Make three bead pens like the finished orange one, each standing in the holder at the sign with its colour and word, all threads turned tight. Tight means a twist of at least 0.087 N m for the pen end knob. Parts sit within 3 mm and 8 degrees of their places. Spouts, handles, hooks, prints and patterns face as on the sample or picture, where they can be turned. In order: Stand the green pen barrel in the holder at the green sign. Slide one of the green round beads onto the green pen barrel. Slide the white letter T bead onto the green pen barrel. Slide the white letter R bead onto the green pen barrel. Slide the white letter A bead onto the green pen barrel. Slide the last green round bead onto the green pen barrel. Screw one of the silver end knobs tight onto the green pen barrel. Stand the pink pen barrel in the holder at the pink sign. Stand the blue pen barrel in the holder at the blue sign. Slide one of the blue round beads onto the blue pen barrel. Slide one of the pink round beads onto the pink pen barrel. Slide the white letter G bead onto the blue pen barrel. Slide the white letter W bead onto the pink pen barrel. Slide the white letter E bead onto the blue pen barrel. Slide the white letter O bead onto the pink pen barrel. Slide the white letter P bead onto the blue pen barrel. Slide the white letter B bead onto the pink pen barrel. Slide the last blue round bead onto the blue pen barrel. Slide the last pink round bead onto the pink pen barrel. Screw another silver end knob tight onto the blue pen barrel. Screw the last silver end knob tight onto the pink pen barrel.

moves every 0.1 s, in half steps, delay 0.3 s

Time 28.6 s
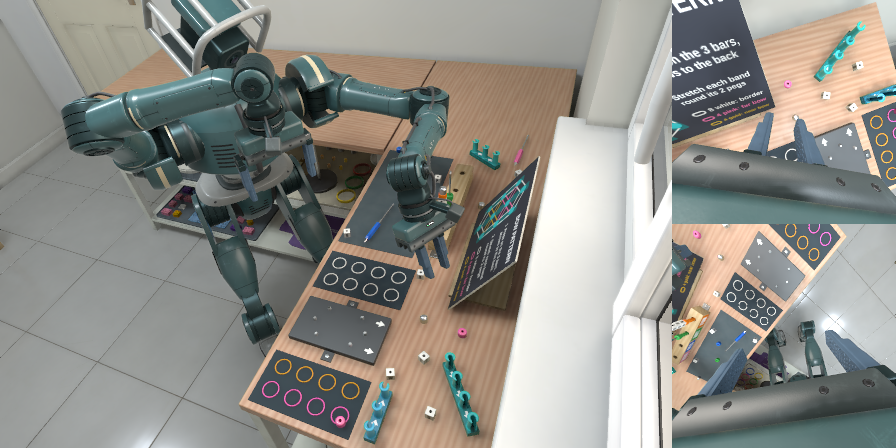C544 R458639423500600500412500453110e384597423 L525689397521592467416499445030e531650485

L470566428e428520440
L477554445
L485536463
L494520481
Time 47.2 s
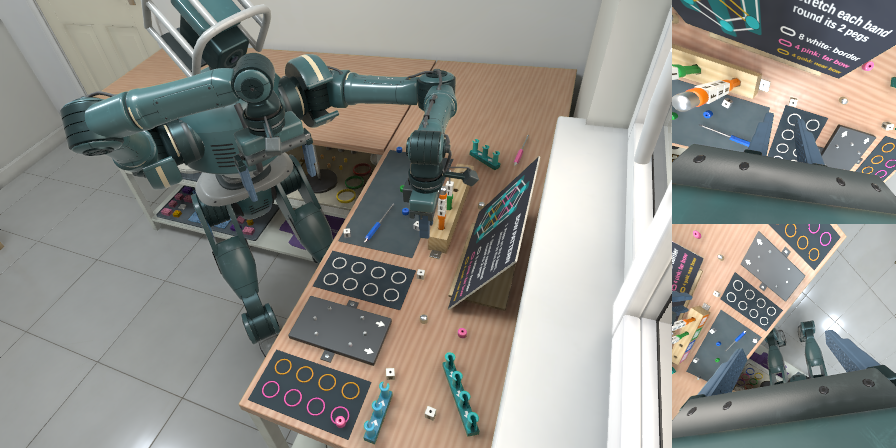C544 R458639423500600500412500453110e384596423 L524692430500600500467500406030e541648503

L493550492e497514494
L496524495
hold
hold
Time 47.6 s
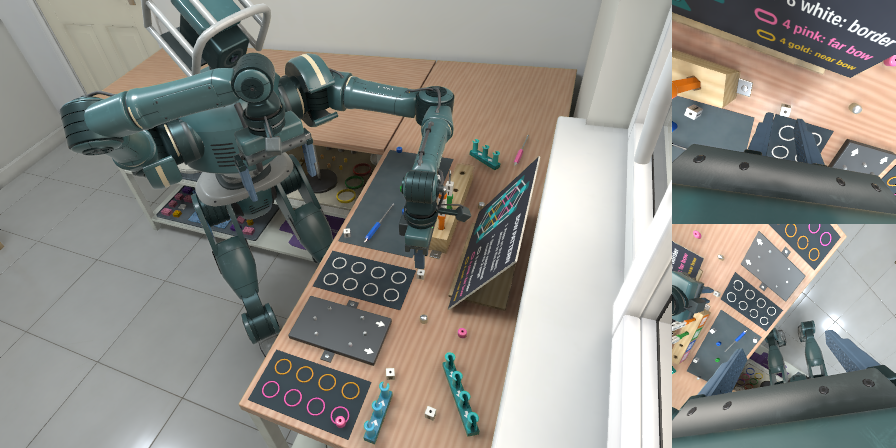C544 R458639423500600500412500453110e384596423 L521708427500600499467499406030e540654500

hold
L500522500500496500500
L500542500500492500500
L499548502
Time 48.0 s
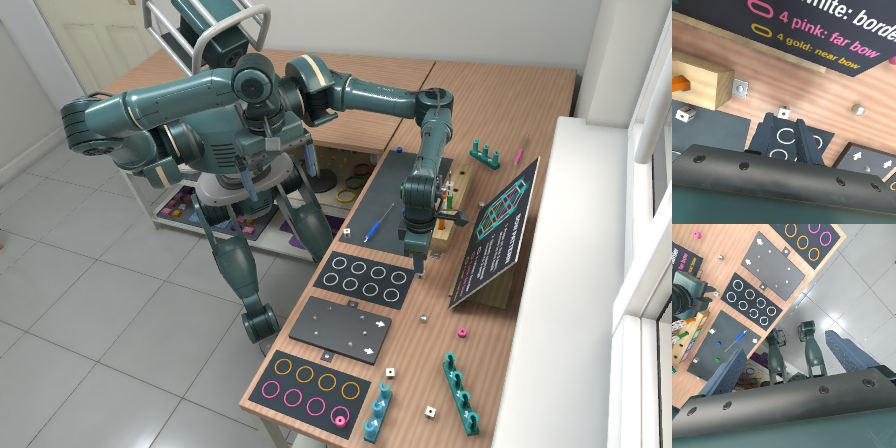C544 R458639423500600500412500453110e384596423 L521709427500600499467499406030e540654500

L500536500500496500500
L500520500
L500508500
hold
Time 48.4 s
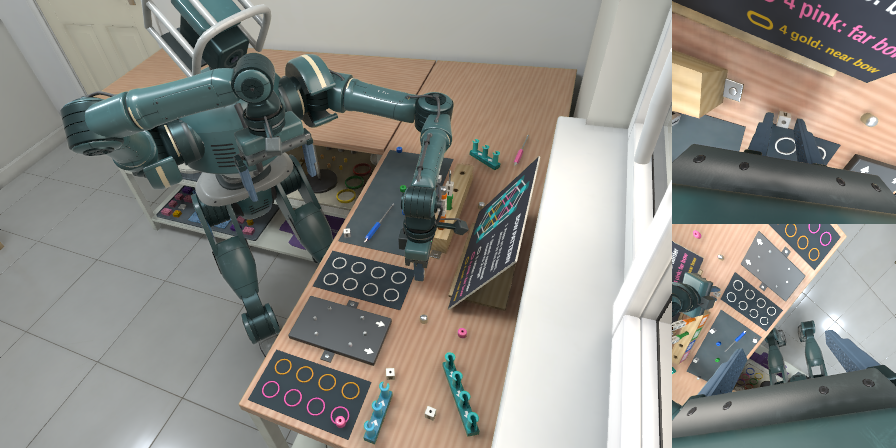C544 R458639423500600500412500453110e384596423 L521718427500600499471499404030e539658500

L500500500500500500470
hold
hold
hold
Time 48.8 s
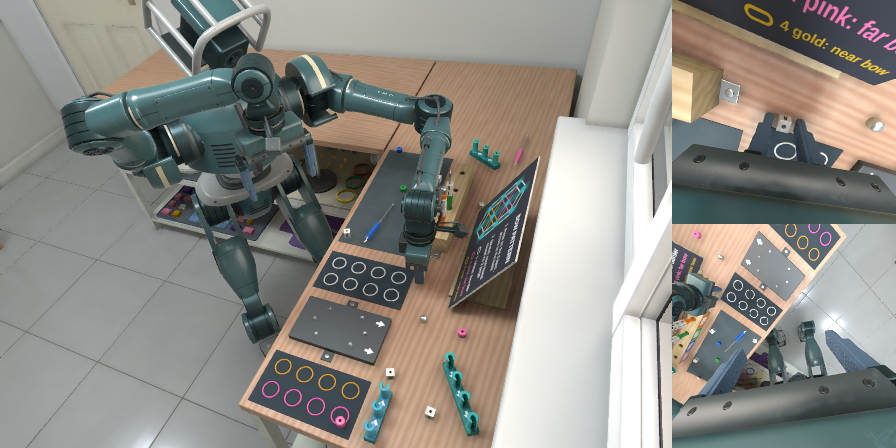C544 R458639423500600500412500453110e384596423 L521719427500600499472499404028e539659500

hold
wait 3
L501476503
L503450506
L507422517498502499500
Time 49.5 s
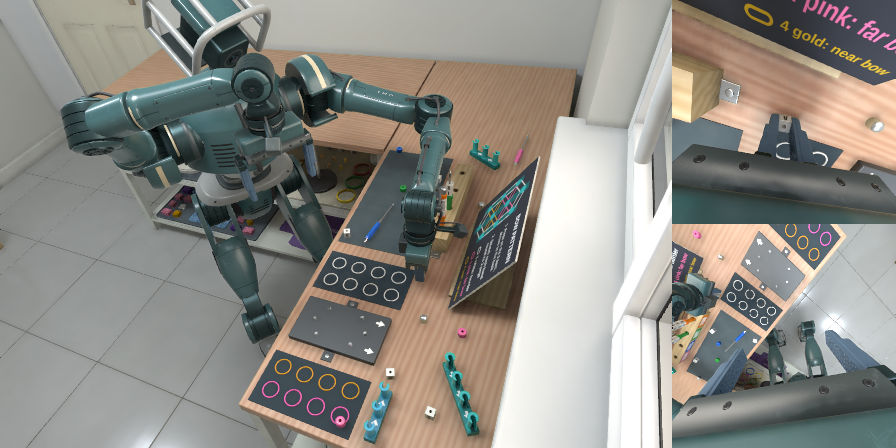C544 R458639423500600500412500453110e384596423 L521719426500600499472499404015e539659500

L508406527496504498500e516460531
L510398532e516452533
L511396535498502499500
L515400540496504498500
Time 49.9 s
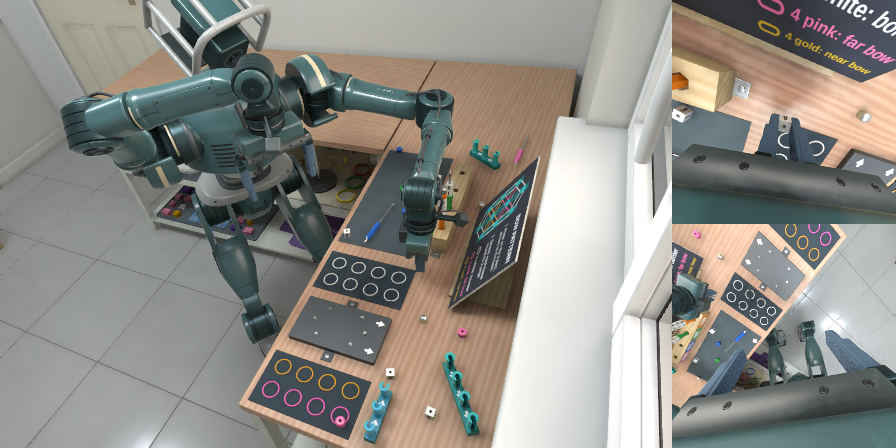C544 R458639423500600501412500453110e384596423 L522707429500600498471498404015e542653504

L522400545496506498500
L530412554496504498500
L544424563495504497500
L556454574495506497500
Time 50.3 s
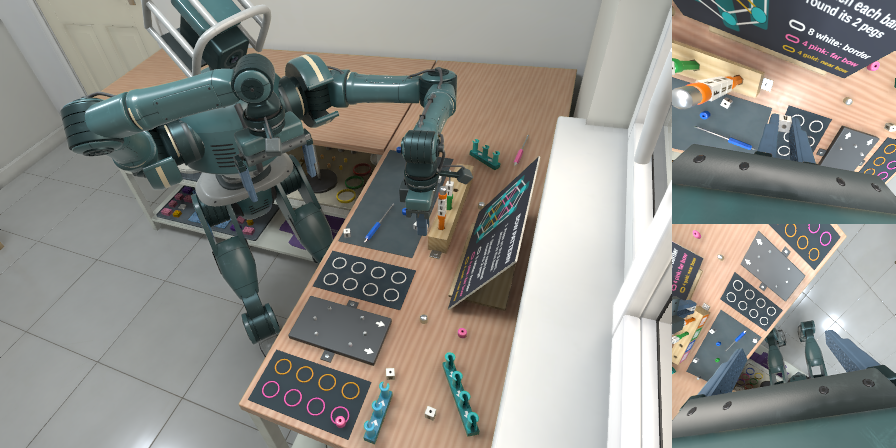C544 R458639423500600501412500453110e384596423 L525684437502600495468496405015e544644512

L566478582495506497500
L566502582493506496500
L560516579493506496500
L544520563495506497500
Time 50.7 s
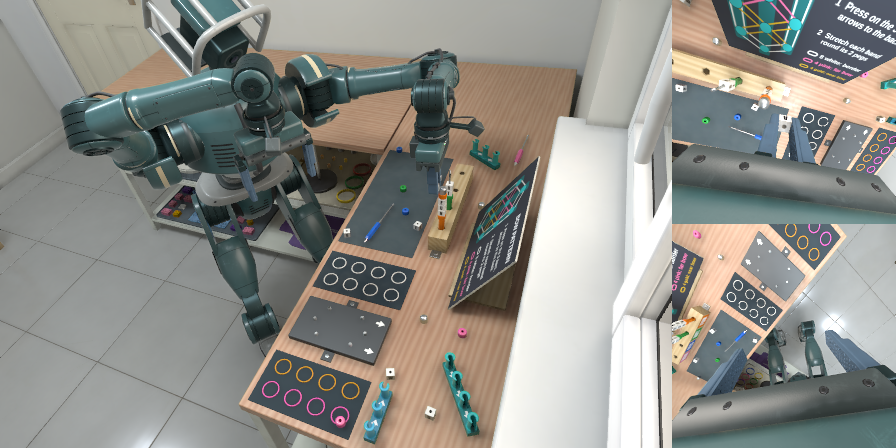C544 R458639423500600500412500453110e384597423 L535671452503599491464492407015e547642529

L528518542496504498500
L514512521
hold
L500500500500500500500
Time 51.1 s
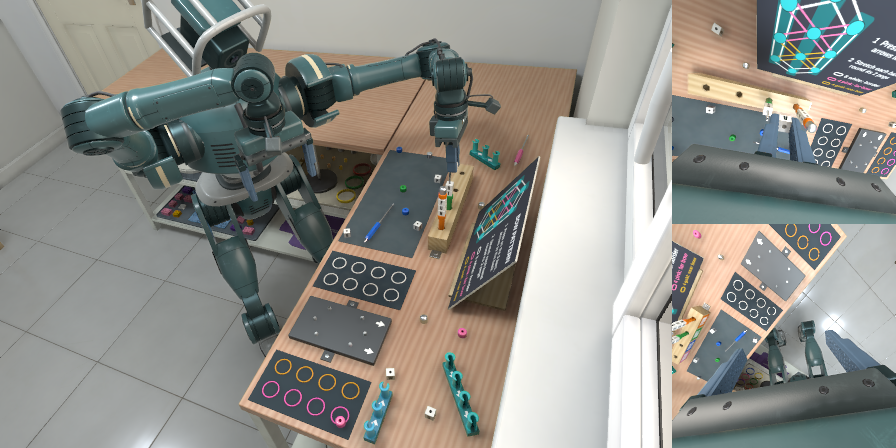C544 R458639423500600500412500453110e384596423 L546674467505599485460489409015e545646547

hold
hold
L496502503
L493502505
L490504506
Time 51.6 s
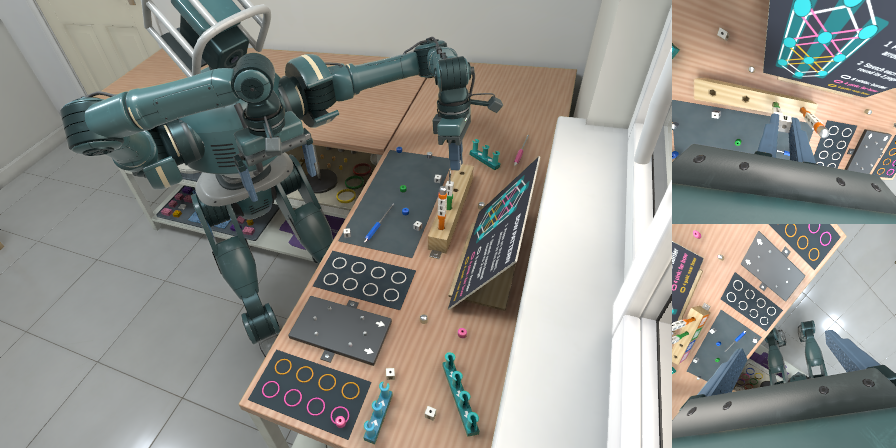C544 R458639423500600500412500453110e384596423 L548675469506599485459488409015e545646548

L490504506
L493504505
L492504507
L493504505
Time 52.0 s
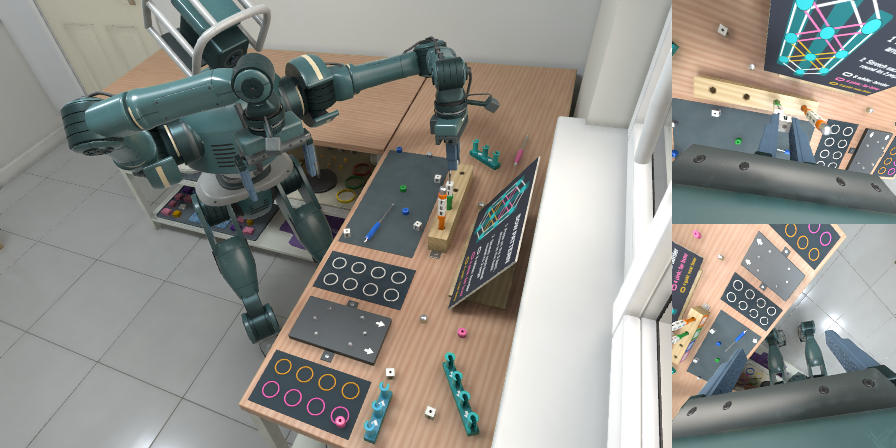C544 R458639423500600500412500453110e384596423 L546675470506599485460488409015e545646549

L496506503
L500508500
L500510500
L500508500
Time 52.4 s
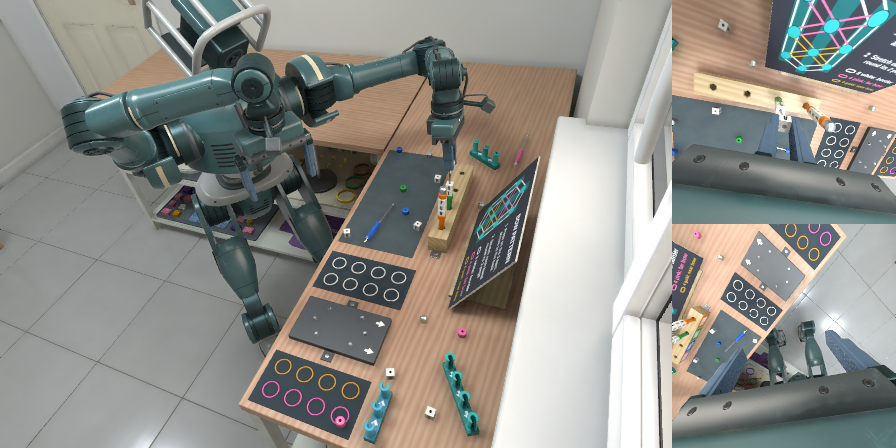C544 R458639423500600500412500453110e384596423 L544676471506599485460488409015e545646550

L500506500
L500504500
L497506501
L497506501
